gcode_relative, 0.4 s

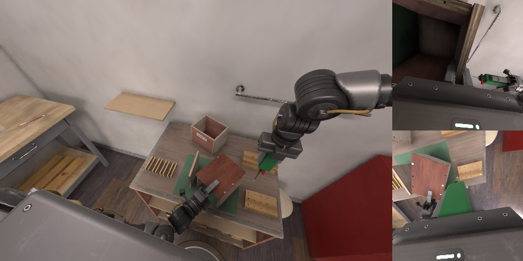R 466 -135 354, 0 0 -100, 2 -100 0, 42. L 416 23 161, 87 -49 0, 0 0 100, 11. Base. Camera 126 25 805, 66 21 -73, 30 -95 0

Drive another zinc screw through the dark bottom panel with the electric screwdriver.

T1 G91 G1 X11.6 Y43.8 Z-3.2 A0.0 B0.0 C0.0 S31.7
T2 G91 G1 X0.0 Y0.0 Z0.0 A0.0 B0.0 C0.0 S0.0
